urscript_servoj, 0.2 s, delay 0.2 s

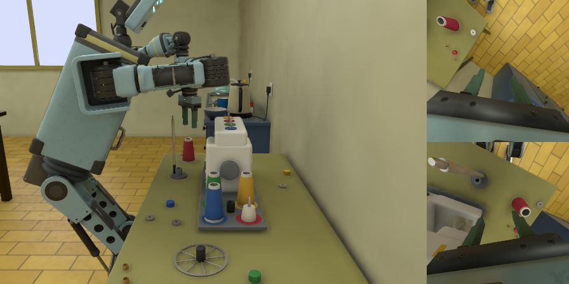R joints 121 10 -95 111 -86 84 -101, 365 26 202, -1 0 -100, -36 93 1, 60. L joints 140 76 -91 115 -74 108 -127, 399 397 347, 0 0 -100, -21 98 0, 56. Torso joints 416. Base. Camera 106 -1376 517, 24 93 -27, 97 -25 0
servoj([2.1165, 0.1765, -1.6556, 1.9377, -1.5009, 1.4690, -1.7561]) # right
rq_move(116) # right
servoj([2.4464, 1.3231, -1.5891, 2.0019, -1.2982, 1.8832, -2.2086]) # left
rq_move(125) # left
set_torso([0.416])
set_base([0.000, 0.000, 0.0000])

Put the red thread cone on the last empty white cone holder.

servoj([2.0447, -0.0736, -1.6901, 1.6503, -1.5556, 1.4439, -1.8965]) # right
servoj([2.4463, 1.3228, -1.5890, 2.0024, -1.2975, 1.8827, -2.2075]) # left
set_base([0.000, 0.000, 0.0001])
